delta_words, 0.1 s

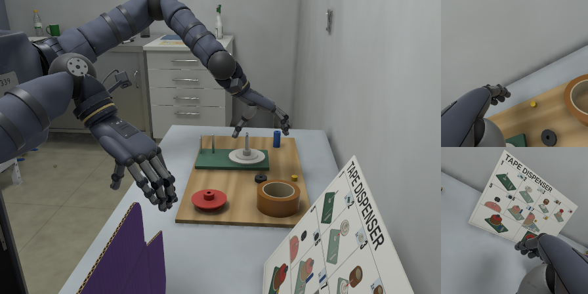R -139 338 591, 0 100 0, 90 0 -43, 96, tips 15 -12 123, 21 106 124, 4 106 125, -13 107 122, -28 104 102. L 109 399 1003, 1 100 2, -99 1 -15, 96, tips 15 25 115, 21 -118 117, 4 -118 118, -13 -119 114, -28 -116 94. Base. Camera 556, 0 40 92, 100 1 0

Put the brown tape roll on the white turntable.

R right 0 tipaway 0 L right 12 up 10 near 50 tipnear 1 cw 2t500497501i500502501m500502500l500500500 B500500500
